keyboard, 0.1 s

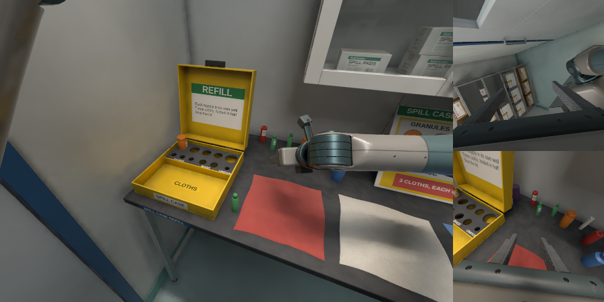R 196 398 491, -6 68 73, 100 0 8, 62. L -290 -158 -104, -22 73 -64, 37 67 64, 128. Base. Head -2 36. Camera 508, 0 59 81, 100 0 0

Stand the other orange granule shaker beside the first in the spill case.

R> d16 f1 e2
